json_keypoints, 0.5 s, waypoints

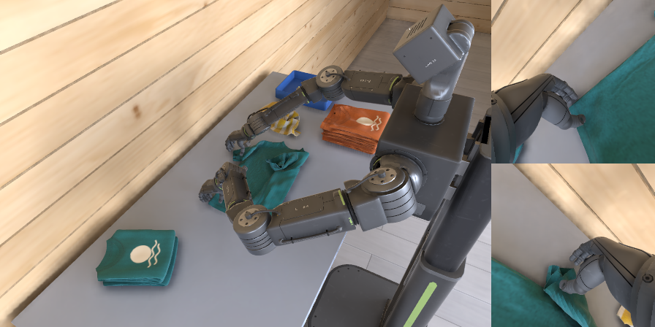R 688 -111 29, 7 0 -100, 100 0 7, 40, tips 13 13 104, 17 66 105, 3 65 105, -10 65 102, -23 68 92. L 620 140 26, 0 0 -100, -100 0 0, 32, tips 12 -17 104, 18 -62 105, 3 -62 105, -10 -62 102, -23 -64 92. Base. Camera 55 787 981, 40 -61 -68, -86 -51 -5
{"right": {"points": [679.6, -111.6, 148.4, 658.1, -111.3, 26.6, 717.8, -111.3, 30.7], "thumb": [12.6, 13.1, 104.2], "index": [17.5, 65.7, 105.0], "middle": [3.2, 65.4, 105.2], "ring": [-10.5, 65.4, 101.8], "little": [-23.0, 67.6, 91.8]}, "left": {"points": [620.1, 140.0, 145.5, 594.3, 140.4, 25.5, 646.2, 140.3, 25.6], "thumb": [12.5, -17.1, 104.2], "index": [17.6, -61.5, 105.4], "middle": [3.0, -61.7, 105.2], "ring": [-10.5, -62.2, 102.0], "little": [-23.1, -63.5, 91.5]}, "base": [0.0, 0.0, 0.000]}

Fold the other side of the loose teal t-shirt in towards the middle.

{"right": {"points": [679.8, -110.6, 131.3, 657.2, -110.2, 9.7, 716.9, -110.2, 13.3], "thumb": [12.7, 13.4, 104.2], "index": [17.4, 65.2, 105.0], "middle": [3.3, 64.9, 105.1], "ring": [-10.4, 65.0, 101.8], "little": [-23.0, 67.2, 91.8]}, "left": {"points": [618.8, 140.2, 130.0, 593.3, 140.8, 9.9, 645.1, 140.4, 10.1], "thumb": [12.6, -16.9, 104.2], "index": [17.5, -61.6, 105.4], "middle": [3.0, -61.7, 105.1], "ring": [-10.4, -62.3, 102.0], "little": [-23.1, -63.7, 91.5]}, "base": [0.8, -0.1, 0.000]}
